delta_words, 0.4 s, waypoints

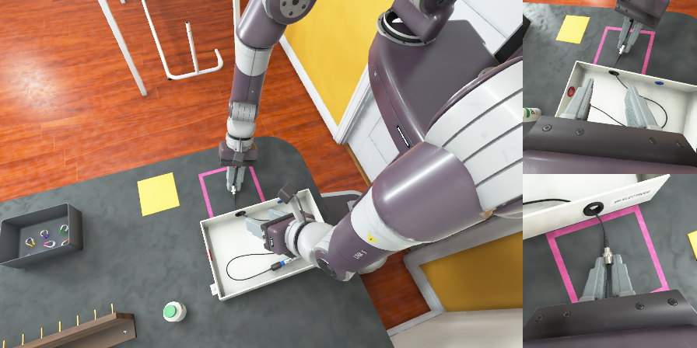R -47 697 340, -12 86 -50, -97 -21 -13, 13. L 27 580 198, -50 73 47, 85 30 44, 50. Camera 722, 4 88 47, 100 -4 0

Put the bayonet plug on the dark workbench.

R left 4 down 6 away 21 tipaway 7 cw 9 tipright 3 close 13 L right 5 up 16 near 4 ccw 1
